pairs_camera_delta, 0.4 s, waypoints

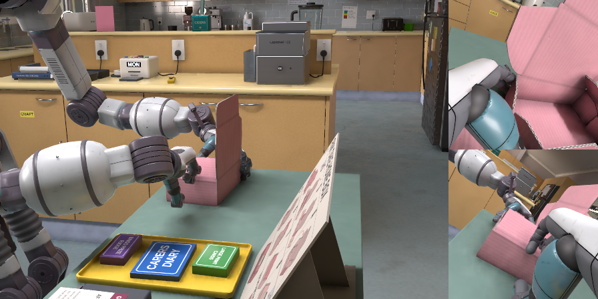R -91 99 1303, 19 72 66, 30 -69 66, 30, tips 24 23 135, 24 93 137, 8 54 93. L -21 62 1544, -25 74 -63, -95 -5 31, 119, tips 20 17 149, 30 -138 146, 8 -138 152. Base. Camera 1269, -2 -97 -26

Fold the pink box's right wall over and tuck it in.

R: position x=+14 y=-11 z=+42 rotation rx=+4.7 ry=+0.3 rz=-1.8 grip=-7 thumb thumb_x=+1 thumb_y=+7 thumb_z=-2 index index_x=+1 index_y=-7 index_z=-3 middle middle_x=+0 middle_y=+0 middle_z=-3 | L: position x=+0 y=+3 z=+1 rotation rx=-0.1 ry=+0.2 rz=+0.2 thumb thumb_x=+1 thumb_y=+2 thumb_z=-1 index index_x=-1 index_y=-2 index_z=-1 middle middle_x=-1 middle_y=-2 middle_z=-1 | base forward=+0 left=+0 turn_left=+0.0
